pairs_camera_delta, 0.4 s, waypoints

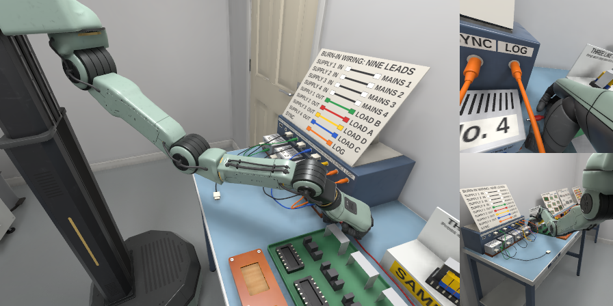R 337 215 662, 13 67 73, 94 15 -30, 14, tips 22 33 129, 23 80 130, 8 52 89, -13 48 80. Base. Camera 547, -4 -85 -53

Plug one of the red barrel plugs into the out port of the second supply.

position x=+0 y=+4 z=+1 thumb thumb_x=+0 thumb_y=+0 thumb_z=-1 index index_x=+0 index_y=-1 index_z=+0 middle middle_x=+0 middle_y=+0 middle_z=-1 ring ring_x=+0 ring_y=+0 ring_z=+0 | base forward=+0 left=+0 turn_left=+0.0
